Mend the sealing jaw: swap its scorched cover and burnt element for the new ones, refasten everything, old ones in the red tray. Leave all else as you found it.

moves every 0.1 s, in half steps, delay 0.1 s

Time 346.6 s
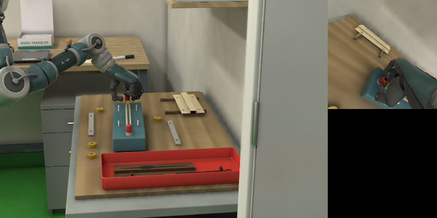C519 R470636675504600500600496509014t517527606i518567608m507543572r490542562l478540556e393604608

Rr500500502l500500502
Rr500500502
Rr500499501l501500502
Rr500499501
R498494501
R498484501499500503500r500499501l500499501
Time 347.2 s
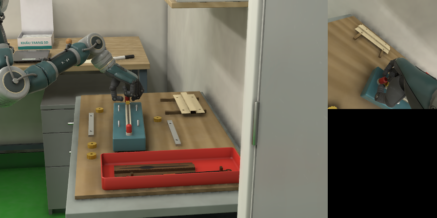C519 R470636675504600500600496509014t517527606i518567608m507544574r490541565l479540559e393604608

R500476500501500504500
R500472500501500504500
R500478500501500504500
Rl501500500
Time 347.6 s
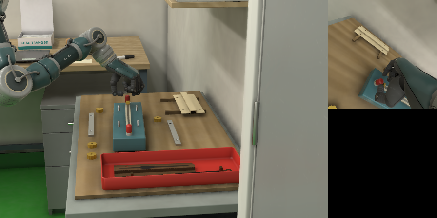C519 R470632675501600501600499509014t517527606i518567608m507544574r490540566l478539560e395603608

hold
hold
Rt500505500i500494499
hold
Ri501495500
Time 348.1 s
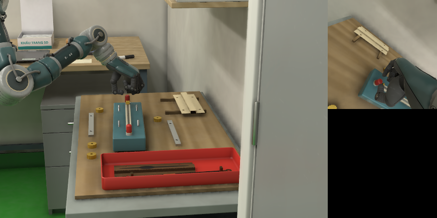C519 R470631675500600501600500509010t518529606i518564608m507544574r490540566l479539560e396603608

Rt500502500i501495500
Ri501495500
Rt500502500i500496500
Rt500503500
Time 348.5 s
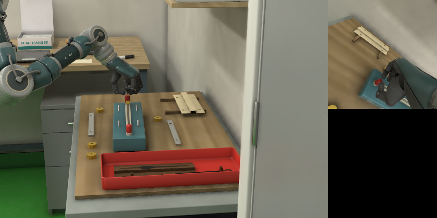C519 R470631675500600501600500509004t517532606i519557608m507544574r490540566l479539560e396603608

Rt500504500
Rt500504500
Rt500500499i500498499
Rt501502498i501496498m500500499r500500499l500500499
